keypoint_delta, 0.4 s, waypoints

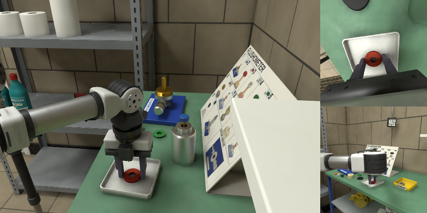R -79 459 487, 1 100 -1, 99 -1 -11, 48. Base. Camera 477, -1 47 88, 100 1 0

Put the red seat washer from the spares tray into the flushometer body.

R501486501503499499494499500 B500500500
